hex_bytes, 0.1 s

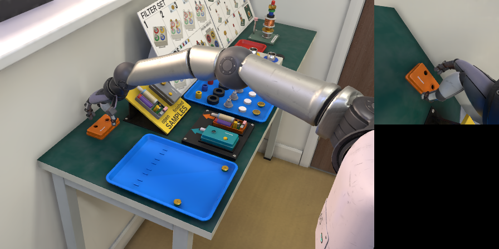R -205 661 893, 5 99 13, -91 -1 42, 61, tips 13 3 104, 20 76 105, 6 76 105, -8 33 55. Base. Camera 697, 3 60 80, 100 -6 0

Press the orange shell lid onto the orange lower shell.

80A7FA82E8008008003D9800800800800800800800800800800800800800800800
